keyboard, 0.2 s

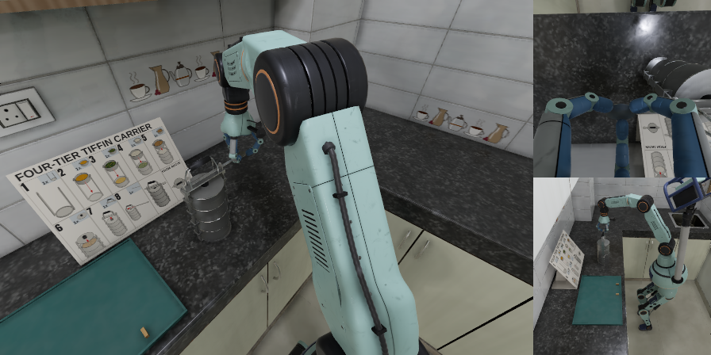R -78 429 581, 0 100 -1, -96 0 -29, 27, tips 0 -23 133, 18 10 132, -19 11 133. Base. Camera 656, 0 67 75, 100 0 0

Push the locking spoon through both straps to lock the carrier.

> x15
